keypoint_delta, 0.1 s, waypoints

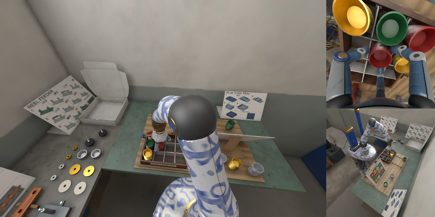R -21 661 378, -1 100 0, 32 1 95, 57, tips 0 -37 146, 32 18 146, -31 18 146. Base. Camera 1567, 0 68 73, 100 0 0

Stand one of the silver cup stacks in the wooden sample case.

R501474501501500496502500505t500501500i501501500m501500500 B500500500
